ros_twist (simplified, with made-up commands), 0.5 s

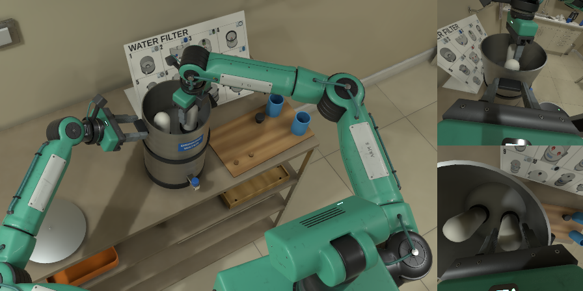R 670 19 245, 0 0 -100, 52 -85 0, 54. L 647 178 275, 14 -87 -46, -99 -16 0, 50. Base. Camera -99 349 1374, 48 -27 -84, -36 -93 10

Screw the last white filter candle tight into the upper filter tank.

right_twist: {linear: {x: 0.001, y: -0.001, z: 0.000}, angular: {x: 0.00, y: 0.00, z: 0.01}}
right_gripper: {position: 0.008}
left_twist: {linear: {x: 0.000, y: 0.000, z: 0.000}, angular: {x: 0.00, y: 0.00, z: 0.00}}
left_gripper: {position: 0.040}
cmd_vel: {linear: {x: 0.000, y: 0.000}, angular: {z: 0.000}}
